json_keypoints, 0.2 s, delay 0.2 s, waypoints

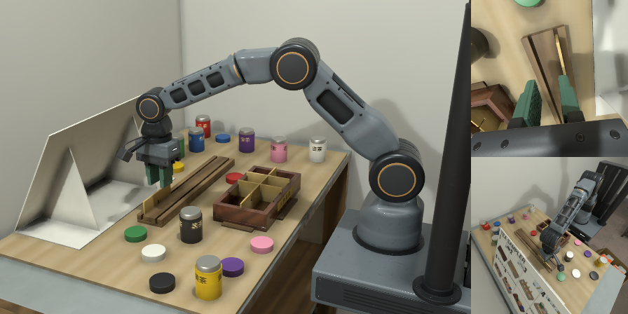R 594 105 908, -1 1 -100, 100 -8 -1, 26. Base. Camera -63 1099 1444, 39 -84 -38, -91 -41 0
{"arm": {"points": [595.2, 102.9, 1027.6, 570.8, 106.5, 907.9, 616.8, 102.6, 907.3]}, "base": [0.0, 0.0, 0.000]}

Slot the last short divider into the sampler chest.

{"arm": {"points": [614.8, 127.0, 1019.6, 591.3, 128.5, 899.7, 637.4, 128.9, 899.5]}, "base": [0.1, 0.0, 0.000]}
